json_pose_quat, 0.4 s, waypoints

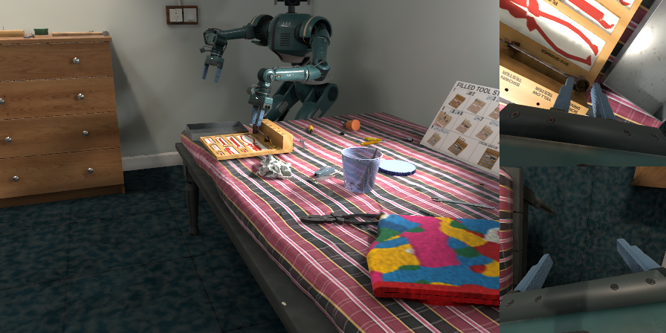R 444 -195 178, 34 0 -94, 0 -100 0, 110. L 601 390 73, 26 -2 -96, -5 -100 1, 31. Base. Camera 1837 1883 575, -59 -73 -34, -78 63 0
{"right": {"position": [0.444, -0.195, 0.178], "rotation": [0.002, 0.985, -0.001, 0.170], "gripper": 0.110}, "left": {"position": [0.601, 0.390, 0.073], "rotation": [0.007, 0.991, -0.024, 0.133], "gripper": 0.031}, "base": [0.000, 0.000, 0.000]}

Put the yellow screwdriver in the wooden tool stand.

{"right": {"position": [0.443, -0.195, 0.178], "rotation": [0.002, 0.986, 0.000, 0.169]}, "left": {"position": [0.615, 0.393, 0.116], "rotation": [0.008, 0.991, -0.029, 0.134], "gripper": 0.050}}
